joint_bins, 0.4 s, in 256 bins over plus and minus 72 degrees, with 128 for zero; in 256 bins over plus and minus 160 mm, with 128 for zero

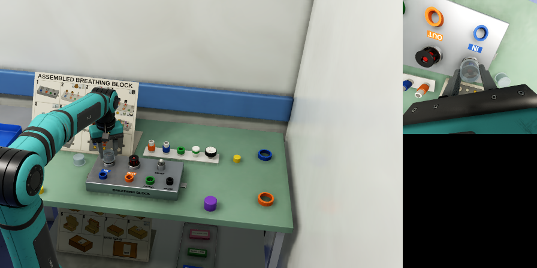R joints 19 -8 115 0 73 -34, 534 -165 893, 0 0 -100, -26 97 0, 41. Base. Camera -713 -251 1845, 80 -17 -57, -16 -98 5

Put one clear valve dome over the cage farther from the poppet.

128 128 128 128 127 128 83 128 128 128
